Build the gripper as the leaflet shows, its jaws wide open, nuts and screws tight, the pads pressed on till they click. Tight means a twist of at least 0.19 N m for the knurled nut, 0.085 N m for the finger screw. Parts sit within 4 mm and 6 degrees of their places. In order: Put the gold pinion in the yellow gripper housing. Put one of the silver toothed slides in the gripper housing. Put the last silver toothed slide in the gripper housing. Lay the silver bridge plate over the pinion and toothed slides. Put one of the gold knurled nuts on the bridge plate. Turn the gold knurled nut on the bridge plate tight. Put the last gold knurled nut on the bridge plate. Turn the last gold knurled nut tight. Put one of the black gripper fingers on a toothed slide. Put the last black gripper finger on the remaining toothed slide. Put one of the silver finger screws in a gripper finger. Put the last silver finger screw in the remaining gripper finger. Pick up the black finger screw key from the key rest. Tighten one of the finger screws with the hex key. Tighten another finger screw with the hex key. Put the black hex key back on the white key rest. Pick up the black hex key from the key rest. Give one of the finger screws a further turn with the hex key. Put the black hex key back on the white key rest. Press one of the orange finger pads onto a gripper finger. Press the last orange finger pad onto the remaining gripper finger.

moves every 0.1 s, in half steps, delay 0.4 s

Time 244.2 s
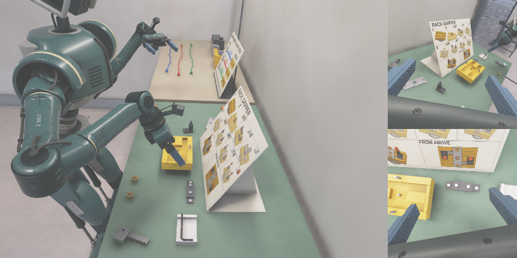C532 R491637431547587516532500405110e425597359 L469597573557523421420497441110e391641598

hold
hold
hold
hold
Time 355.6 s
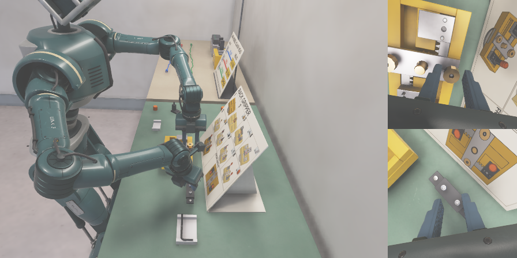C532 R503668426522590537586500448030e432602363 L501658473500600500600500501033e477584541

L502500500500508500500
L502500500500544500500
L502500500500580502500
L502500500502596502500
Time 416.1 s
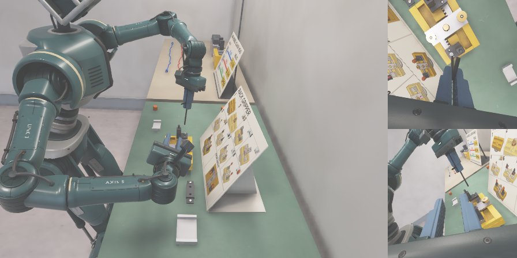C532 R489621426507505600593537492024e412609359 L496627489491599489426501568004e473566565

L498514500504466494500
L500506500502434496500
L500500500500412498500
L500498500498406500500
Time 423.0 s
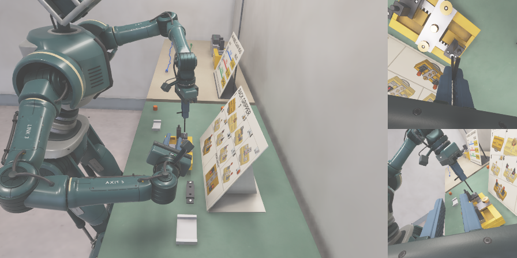C532 R489621426507505600593537492024e412609359 L494635488500600500451500587004e474565558

L500500500498392498500e494480492
L502500500498392498500
L500498500498394498500
L500498502500394498500
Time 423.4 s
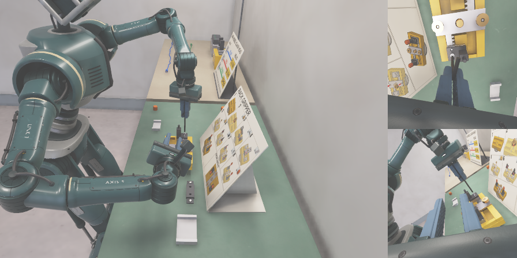C532 R489621426507505600593537492024e412609359 L494635488500600500401500514004e473561557

L500500502500394498500e492474488
L500500500498394498500
L500498500498392498500
L500500500500392498500
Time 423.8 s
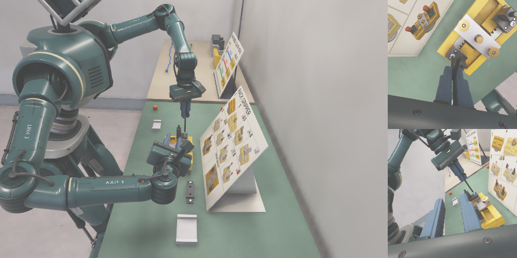C532 R489621426507505600593537492024e412609359 L494635488500600500416500445004e472558555

L502500500500394498500e488474482
L502498500498394498500
L500498500498392498500
L500500502498394498500
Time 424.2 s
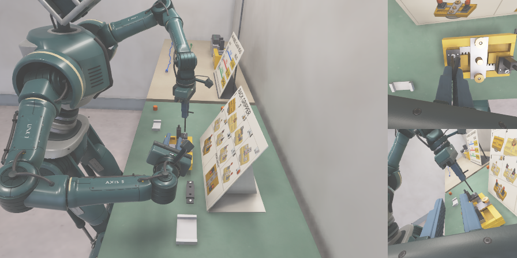C532 R489621426507505600593537492024e412609359 L494635488500600500493500400004e470551552

L500500500500402498500
L500504500500438500500
L500508500
L500510502
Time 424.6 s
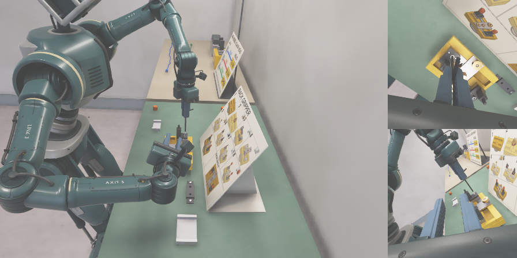C532 R489621426507505600593537492024e412609359 L494635488500600500560500420004e467547549

L500510500500500500500
hold
hold
hold
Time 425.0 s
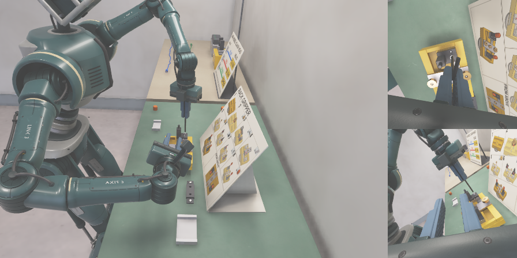C532 R489621426507505600593537492024e412609359 L494636488500600500590500457004e466544546

L500502500500546500500
L500502500500590502500e510518516
L500504500500604502500
L500504500502606502500
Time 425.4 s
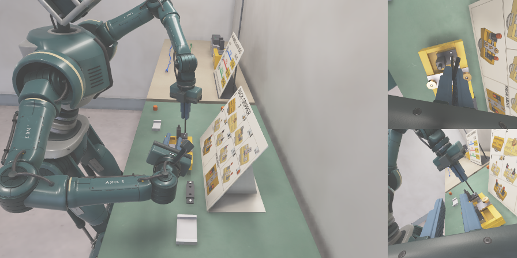C532 R489621426507505600593537492024e412609359 L494637488500600500590500457004e466545546

L498504500502608502500
L498504500502608504500
L498504500502606504500
L500504502500606502500
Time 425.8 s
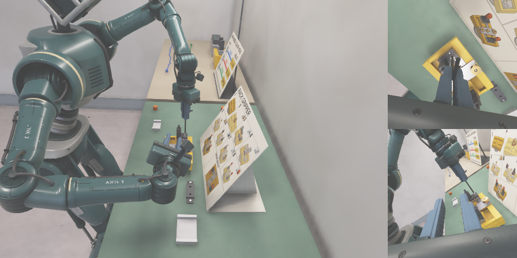C532 R489621426507505600593537492024e412609359 L494637488500600500547500412004e469549550

L500504502500608502500
L498504502502608504500e508522508
L498504500502606504500
L498504500502606502500
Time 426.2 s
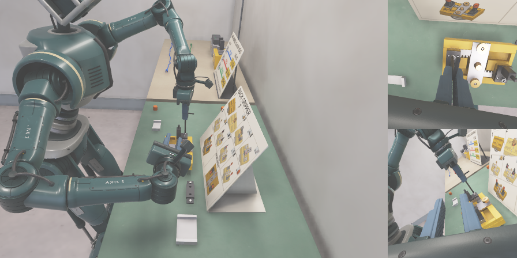C532 R489621426507505600593537492024e412609359 L494637488500600500478501402004e470554552

L498504500502608502500
L500504500502608504500
L500504500502606504500e504516506
L500506500500606504500
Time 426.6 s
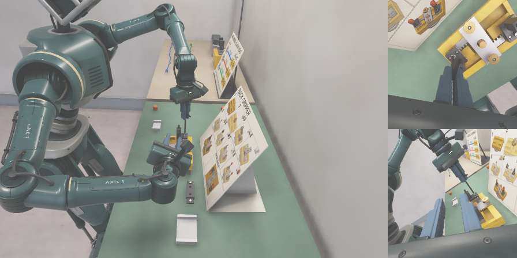C532 R489621426507505600593537492024e412609359 L494637488500600500414500449004e472558555

L498506500500608502500
L498504500502608502500
L498506500502608504500
L500504502502606504500e502510502
